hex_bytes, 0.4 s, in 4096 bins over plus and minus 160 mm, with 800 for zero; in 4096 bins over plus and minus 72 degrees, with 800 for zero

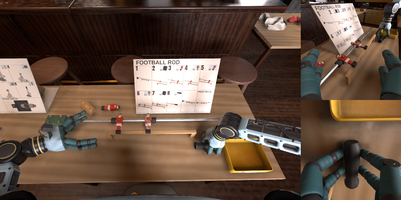R 275 666 210, -2 100 0, 1 0 -100, 26, tips 19 -20 130, 19 23 131, -19 21 130, -19 -18 130. L -240 497 219, 83 27 49, 51 0 -86, 112, tips 19 66 131, 19 -66 131, -19 -66 131, -19 66 131. Base. Head 0 54. Camera 691, 0 81 58, 100 0 0

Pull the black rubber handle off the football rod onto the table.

80080080080080080090D7F87298108008DF8178008E881A8006FF8177FF7FC802800800800000800800800800800800800800800800800800800800800800800
